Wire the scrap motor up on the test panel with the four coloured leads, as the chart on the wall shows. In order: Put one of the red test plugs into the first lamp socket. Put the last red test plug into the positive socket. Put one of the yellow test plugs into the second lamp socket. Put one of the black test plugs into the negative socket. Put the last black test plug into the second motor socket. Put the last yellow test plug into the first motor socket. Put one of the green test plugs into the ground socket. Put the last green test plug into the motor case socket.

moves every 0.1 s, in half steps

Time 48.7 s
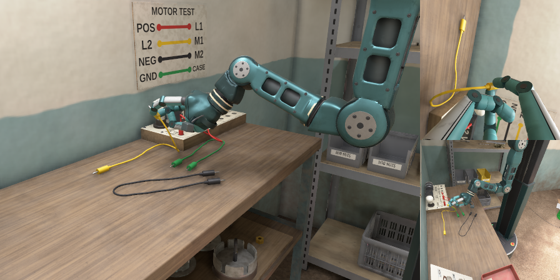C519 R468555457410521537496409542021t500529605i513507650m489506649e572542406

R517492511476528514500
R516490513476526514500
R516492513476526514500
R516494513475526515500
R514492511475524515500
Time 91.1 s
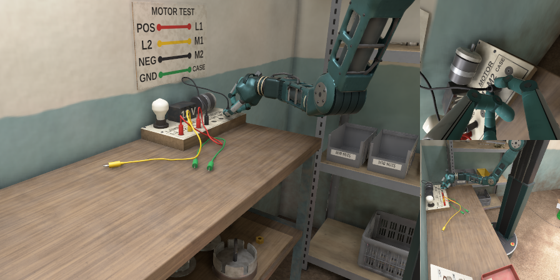C519 R515571536442565550548576457030t500529605i518510648m482510648e569536436

Ri505503502m495503502
Rt500500501i500500504m500500504
Ri497498503m503498503
Rt500500502i497498503m503498503
hold
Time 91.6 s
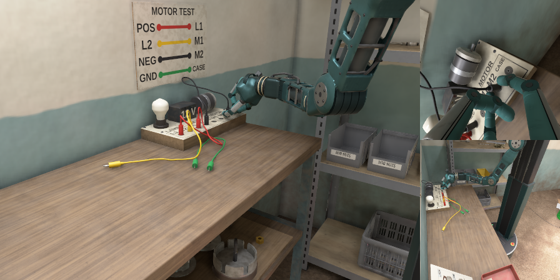C519 R515571536442565550548576457034t500529606i520512651m480512652e569536436

Ri499499501m501499501
hold
hold
R506486487503500503500
R509472474505502507500
R506466458502510517500
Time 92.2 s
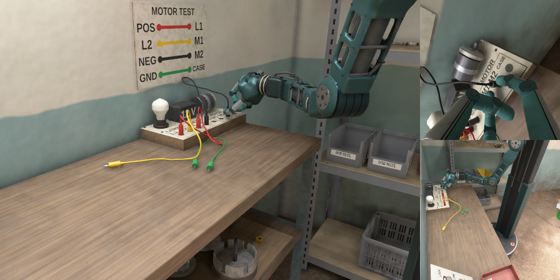C519 R516568534441563551546578458032t500530607i519511652m481511653e570538432

R494464447497516526500
R483470442493518531500
R474478446488518531500
R469484446483518530500
R466486449482516529500
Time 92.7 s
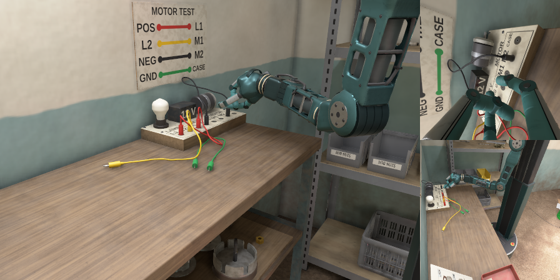C519 R511561519435551556518582446032t500530607i519511652m481511653e572542414

R463490450480514528500
R462492451479514526500
R462492451475512524500
R461494453474512523500
R460496454471510523500
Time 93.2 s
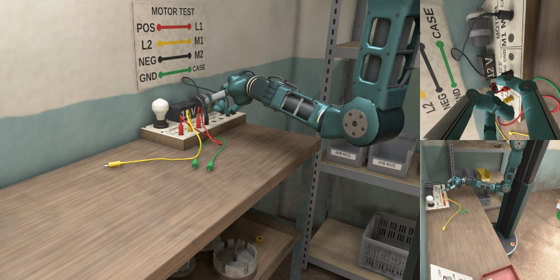C519 R501559506431547555492570429032t500529607i519511652m481511653e574542406

R460498454471508523500
R460500454469508519500
R458500456468508518500
R457500458468508518500
R457502458467508515500
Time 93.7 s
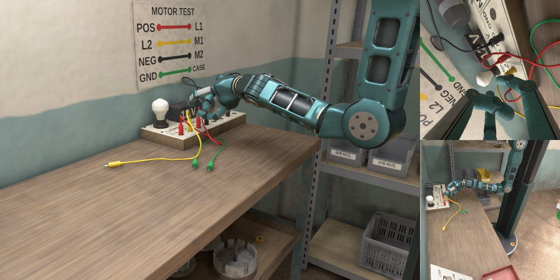C519 R490558494426548547474544414032t500529607i519511652m481511653e575542405

R457502458466508514500
R459502459464508512500
R457502460466508511500
R457504460464506509500
R457506460465506508500
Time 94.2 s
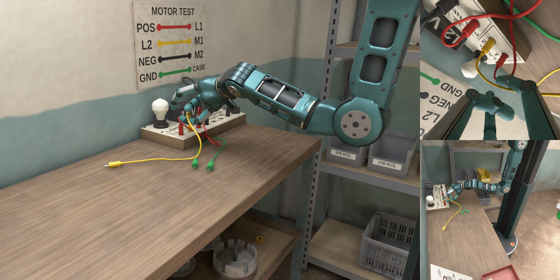C519 R479559483423553536464511407032t500530607i519511652m481511653e570542408

R457506460464506507500
R454504458462506505500
R453504457462506505500
R453506457463506501500
R454506458462506500500
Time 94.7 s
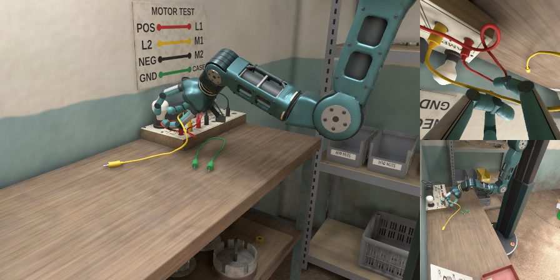C519 R470561474423559524458482411029t500530607i514508650m481511653e560541413

R453506459462504500500
R450506460463504498500
R445506453463502495500
R442504448463500495500
R438504447463498495500i519511512
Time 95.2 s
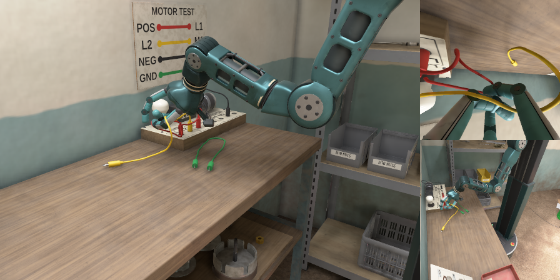C519 R461565466428569506449453427023t500529607i493496635m481511653e549537419

R433506446465498492500i518510513
R430506443466496491500i517510514
R430508440468494489500i516509515
R427510438469490488500i515508516
R490502490506500499500t500499503i514508516 B500500500
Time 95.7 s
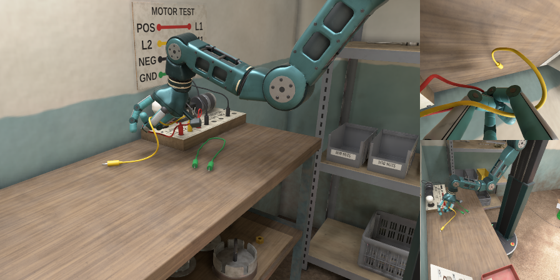C519 R454569460434574484442437449029t500530602i486492621m481511653e536530426

Rt500499503i513508516
R491498482514496501500i514508516
R481498482i515509515
Rt500499504i515508516
R484500492
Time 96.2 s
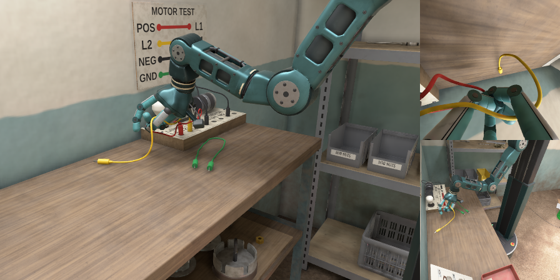C519 R457569462432573491442440445028t500530602i487493624m481511653e540532425

R483500489t500499504
R486500486
R487498487
R489498491
Rt500499502i515509515
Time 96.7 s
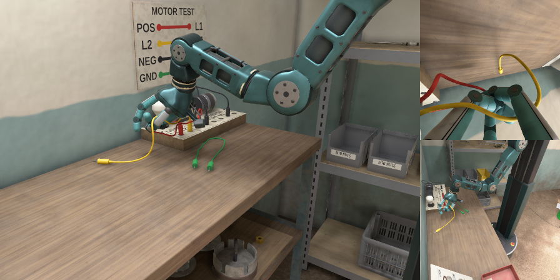C519 R457569462432573491442440445028t500531603i488493625m481511653e541533425

R488500493i515509515
R488500493i515509515
R491500492
R492498494t500499503
R503498503i515509515
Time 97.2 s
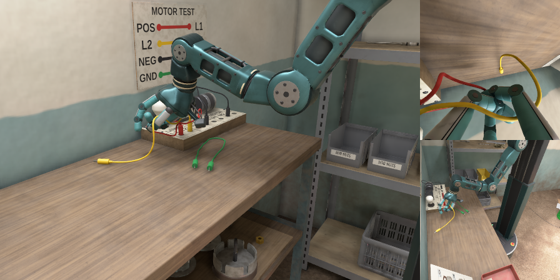C519 R458569463432573491443440444027t500530604i489494627m481511653e541533425

R516498513t500499503i515509515
R523498519i516509514
R526498521i517510513
R519498515i516509512
R509500508t500500499i513508510
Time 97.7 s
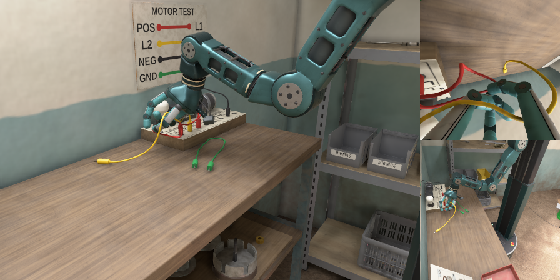C519 R463568467433573490443440443021t500529607i505503642m481511653e544534426

R502500504t500500498i511506508
Ri510506508
Ri501501505
R497502497t500500501i510506507
hold
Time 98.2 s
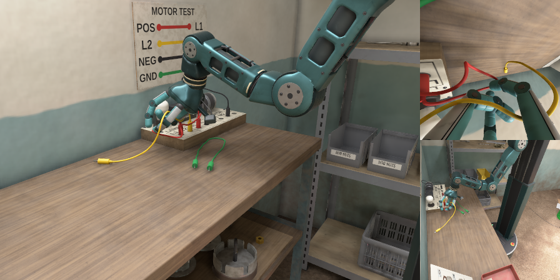C519 R464568467433573490443440443023t500530605i506504647m481511653e544534426

Rt500500502
hold
hold
hold
Rt500500499
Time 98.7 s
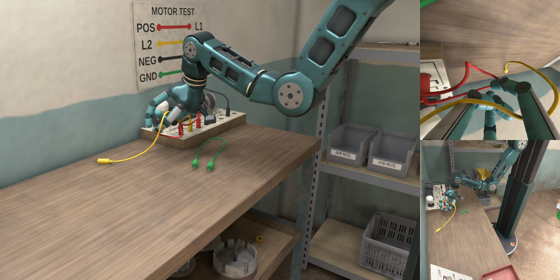C519 R464568467433573490443440444024t500529607i508505647m481511653e544534426

Rt500500498
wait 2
Rt500500501
hold
R498502499
R504502508t500500501
R512500517
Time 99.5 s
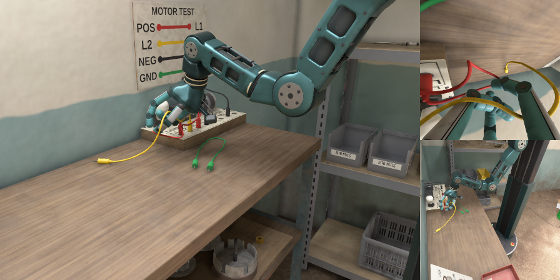C519 R465568468433573490443440443026t500530606i511506649m481511653e545534427

R517500524
R522496523
R527484517
R532470511t500500499
R536462506
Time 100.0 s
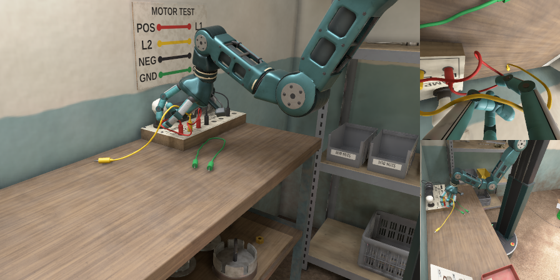C519 R472563473433573490443440443032t500530606i518510652m481511653e547534428

R536460503
R537458502t500500501
R536458503
R530464501
R524472502
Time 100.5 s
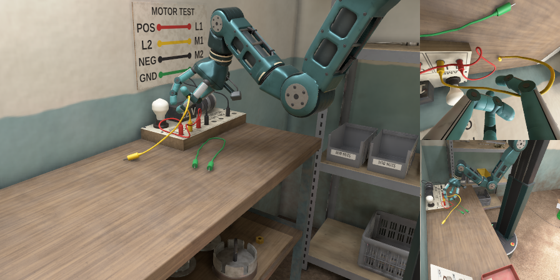C519 R481553473432573491443440443032t500530607i518510652m481511653e550535429

R514484501
R504494501
hold
hold
hold
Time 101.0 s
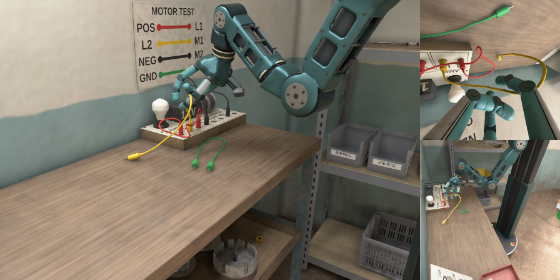C519 R482551473433573490443440443032t500530607i518510652m481511653e550535430

R505492478507504503500
R510484456516510505500
R511482445519512508500
R509482445519512508500
R509484448519510508500
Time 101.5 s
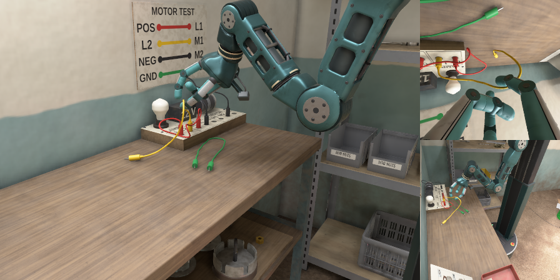C519 R484547462428569508441446440032t500530607i518510652m481511653e556539419

R510484449519510508500
R510482449518510509500
R509482451518510509500
R507490469512506504500
hold
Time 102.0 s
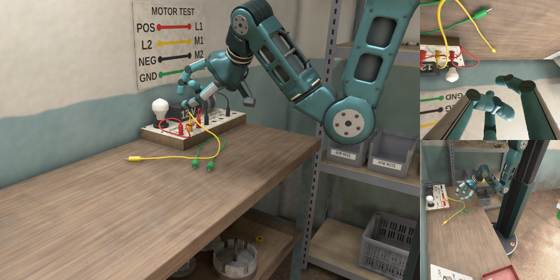C519 R486543452426563523440451437032t500530607i518510652m481511653e565542409

R499500502
hold
hold
hold
hold
